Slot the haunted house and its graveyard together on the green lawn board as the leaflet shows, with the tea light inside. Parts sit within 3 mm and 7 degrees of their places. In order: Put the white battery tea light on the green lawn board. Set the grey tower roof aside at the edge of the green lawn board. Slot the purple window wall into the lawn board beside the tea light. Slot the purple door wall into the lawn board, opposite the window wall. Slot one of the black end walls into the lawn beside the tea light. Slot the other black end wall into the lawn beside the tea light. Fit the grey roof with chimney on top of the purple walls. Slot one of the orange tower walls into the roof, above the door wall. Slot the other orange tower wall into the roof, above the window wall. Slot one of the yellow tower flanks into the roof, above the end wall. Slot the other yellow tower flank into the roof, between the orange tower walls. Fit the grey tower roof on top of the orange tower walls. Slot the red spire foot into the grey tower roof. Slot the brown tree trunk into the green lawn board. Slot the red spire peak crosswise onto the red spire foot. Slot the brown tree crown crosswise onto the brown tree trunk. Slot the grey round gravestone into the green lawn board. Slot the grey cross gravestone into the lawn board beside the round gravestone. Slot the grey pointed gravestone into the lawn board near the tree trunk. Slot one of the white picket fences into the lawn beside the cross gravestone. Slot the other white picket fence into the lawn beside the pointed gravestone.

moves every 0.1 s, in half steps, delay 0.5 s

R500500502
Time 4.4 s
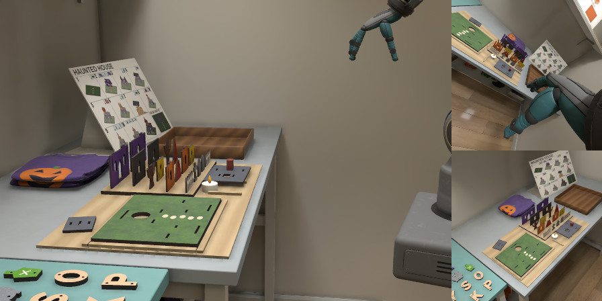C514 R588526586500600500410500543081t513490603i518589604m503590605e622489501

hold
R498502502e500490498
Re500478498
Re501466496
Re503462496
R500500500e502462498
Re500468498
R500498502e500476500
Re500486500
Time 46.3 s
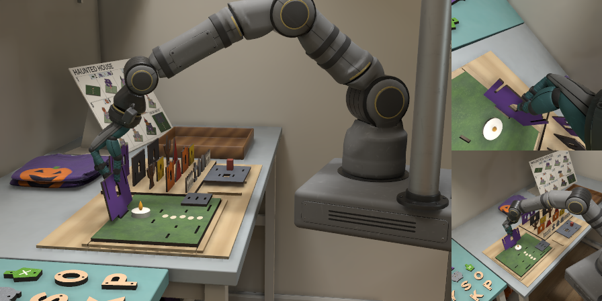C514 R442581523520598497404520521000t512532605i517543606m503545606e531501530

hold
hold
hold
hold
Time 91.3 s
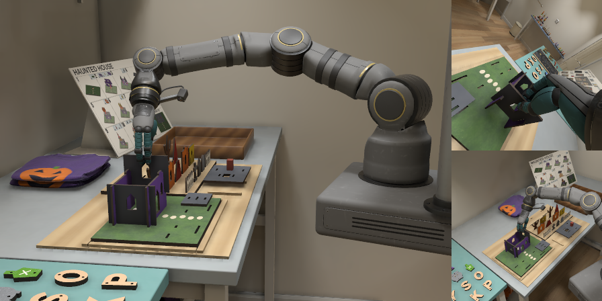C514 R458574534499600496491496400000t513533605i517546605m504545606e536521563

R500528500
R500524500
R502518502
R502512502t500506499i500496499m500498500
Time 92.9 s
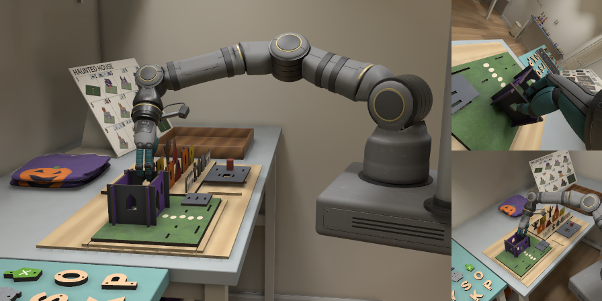C514 R458583534497600494491494401008t513529605i517550605m504549606e536525565

hold
R502484502
R503468505500502500500t500498500i500502500m500503500
R508456514498506498500t500493500i500507500m500507500
R515456525497514495500
R525470541493524495500
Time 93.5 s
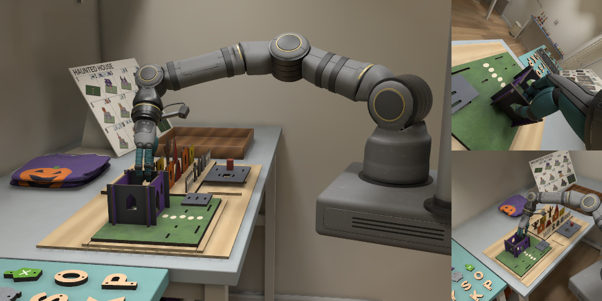C514 R458583534497600494491494401016t513525605i518554605m504554605e536525565

R532488555491532492500e550480548
R537500562490536490500e556484550
R537504562490538490500
R537504560488540489500
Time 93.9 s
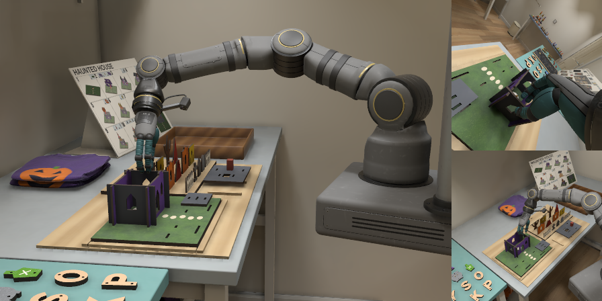C514 R459577535498600494489494401023t513522605i518557605m503558605e537522565

R537504560488540489500
R537504562488538489500
R537504562490538490500
R537504562490538490500
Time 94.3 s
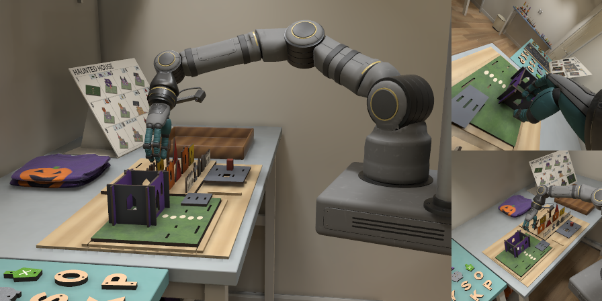C514 R465575545501599489469490406030t513518605i518561605m503561605e545518572

R537504560490538490500
R537504560488540489500
R537506562488540489500
R537506562490538490500
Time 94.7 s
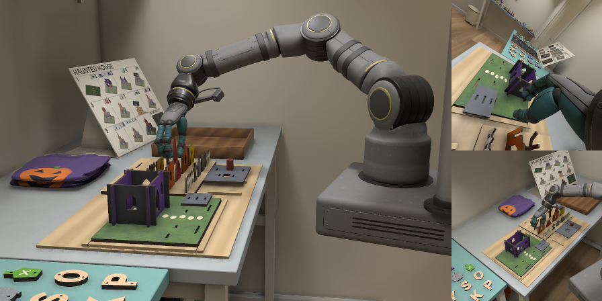C514 R472576556504598481445486417030t513518605i518561605m503561605e556515579

R537504562490538490500
R537504560490538490500
R537504560490538490500
R537506560490538490500
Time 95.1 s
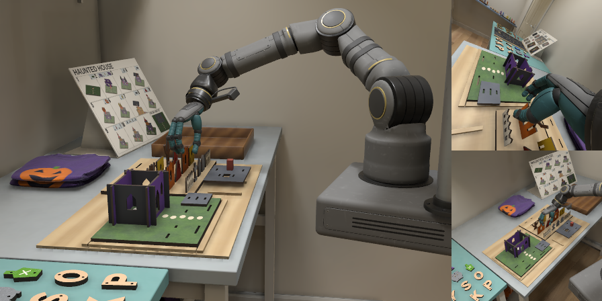C514 R479577567504596473426485435030t513518605i518561605m503561605e565512582

R537504560490540490500
R537504560488540489500
R537504560488538489500
R537506560490538490500
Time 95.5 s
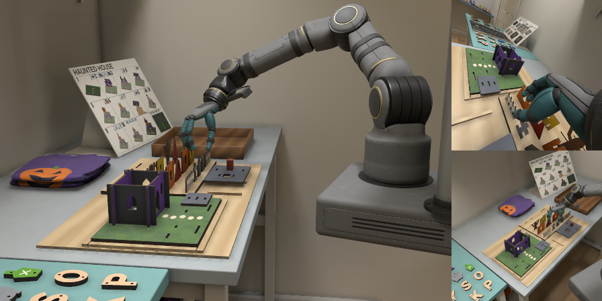C514 R486578578502594465411486456030t513518605i518561605m503561605e574509584

R537504560490538490500
R537506560490540490500
R536508558490538490500
R530526547491530492500
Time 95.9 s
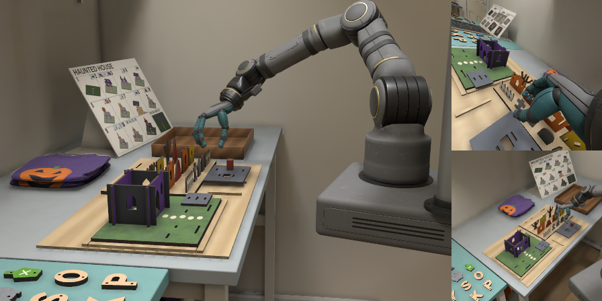C514 R493578589499591458402490481030t513518605i518561605m503561605e581507584

R522542535495520495500
R511548518
R503540507
R500524502
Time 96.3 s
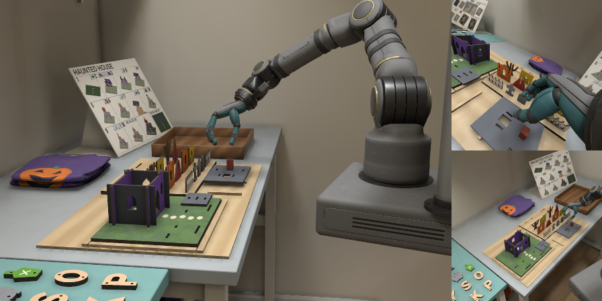C514 R499579600493588453400496507030t513518605i518561605m503561605e586506583

hold
hold
hold
hold
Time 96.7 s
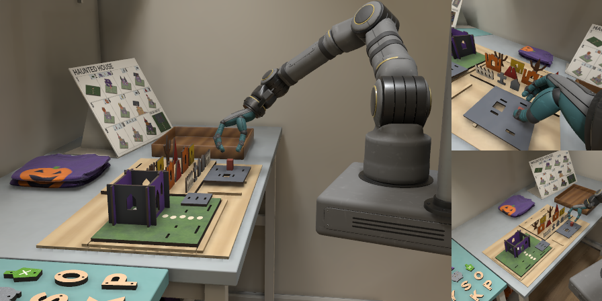C514 R503586606490587451402500518030t513518605i518561605m503561605e588508585

R500500502 B499501500
R500500508 B499504500
R503500515 B498507500
R502500521 B497510500
R505498525 B497511500
R504498529 B497513500
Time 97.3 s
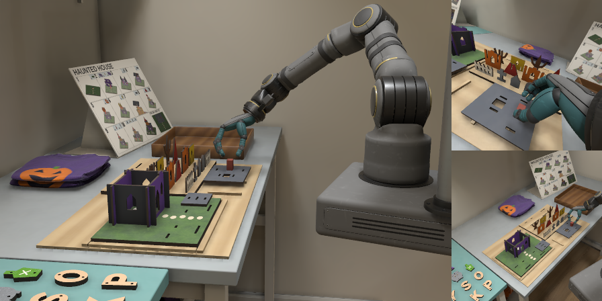C514 R503589606491587451402499518030t513518605i518561605m503561605e587510586

R504500531 B496514500
R504500531 B496514500
R506500532 B496514500
R504500533 B496513500
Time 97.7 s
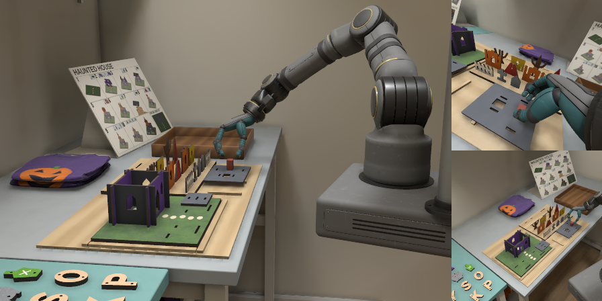C514 R503589606491587451402499518030t513518605i518561605m503561605e587511584

R504500529 B496512500
R503500525 B497510500
R502500519 B498508500
R502500511 B499505500
